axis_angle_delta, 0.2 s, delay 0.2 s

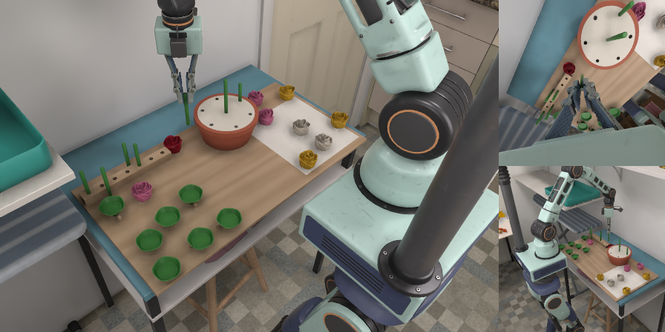R 545 77 985, 0 0 -100, -63 -78 0, 8. Base. Camera -146 531 1586, 50 -49 -72, -67 -74 3

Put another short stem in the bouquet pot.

position: -2.6 -9.1 2.6; rotation: -0.06 0.05 1.00 8.0; gripper: 0.0
